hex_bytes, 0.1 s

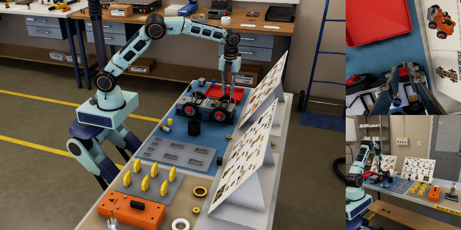R 255 735 1441, -1 100 0, 93 1 -37, 21. Base. Camera 848, -1 51 86, 100 3 0

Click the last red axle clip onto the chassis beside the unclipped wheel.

8088068437F280E800FFF800800800
